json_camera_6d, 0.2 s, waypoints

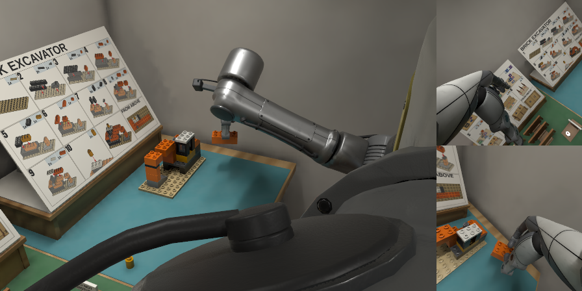R 17 -31 992, -11 85 51, 9 -50 86, 6, tips 17 35 122, 18 66 124, 7 49 67, -11 46 60. L -340 -17 457, 1 87 50, 77 31 -55, 104, tips 9 10 133, 25 -112 135, 6 -113 135, -11 -113 131. Base. Camera 581, 0 -87 -50
{"right": {"position": [0.017, -0.031, 0.992], "rotation": [-0.989, -0.145, 0.022, 0.093, -0.505, 0.858], "gripper": 0.006, "thumb": [0.017, 0.035, 0.122], "index": [0.018, 0.066, 0.124], "middle": [0.007, 0.049, 0.067], "ring": [-0.011, 0.046, 0.060]}, "left": {"position": [-0.340, -0.017, 0.457], "rotation": [0.634, -0.387, 0.670, 0.774, 0.311, -0.552], "gripper": 0.104, "thumb": [0.009, 0.010, 0.133], "index": [0.025, -0.112, 0.135], "middle": [0.006, -0.113, 0.135], "ring": [-0.011, -0.113, 0.131]}, "base": [0.000, 0.000, 0.000]}

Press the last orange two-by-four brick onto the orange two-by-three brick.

{"right": {"position": [-0.004, -0.040, 0.981], "rotation": [-0.990, -0.074, -0.117, -0.064, -0.505, 0.861], "gripper": 0.000, "thumb": [0.017, 0.041, 0.120], "index": [0.019, 0.060, 0.121], "middle": [0.007, 0.048, 0.067], "ring": [-0.011, 0.046, 0.060]}, "left": {"position": [-0.340, -0.017, 0.457], "rotation": [0.634, -0.388, 0.669, 0.774, 0.312, -0.552], "gripper": 0.104, "thumb": [0.009, 0.010, 0.133], "index": [0.025, -0.112, 0.135], "middle": [0.006, -0.113, 0.135], "ring": [-0.011, -0.113, 0.131]}, "base": [0.000, 0.000, 0.000]}
